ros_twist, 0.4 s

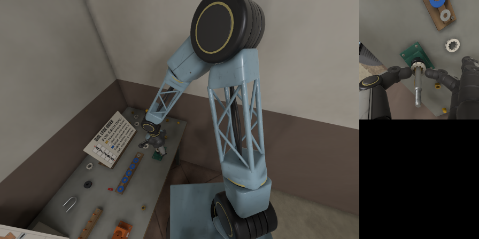R 428 315 56, 1 0 -100, 84 53 1, 27, tips 0 -28 158, 30 107 171, 0 23 160, -30 95 176. Base. Camera 17 200 820, 64 -3 -76, -4 -100 0

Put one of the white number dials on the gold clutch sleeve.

twist: {linear: {x: 0.000, y: 0.001, z: -0.016}, angular: {x: 0.00, y: -0.02, z: -0.02}}
gripper: {position: 0.013}
thumb: {thumb_x: 0.000, thumb_y: 0.000, thumb_z: 0.000}
index: {index_x: 0.000, index_y: 0.000, index_z: 0.000}
middle: {middle_x: 0.000, middle_y: 0.000, middle_z: 0.000}
ring: {ring_x: 0.000, ring_y: 0.000, ring_z: 0.000}
cmd_vel: {linear: {x: 0.000, y: 0.000}, angular: {z: 0.000}}
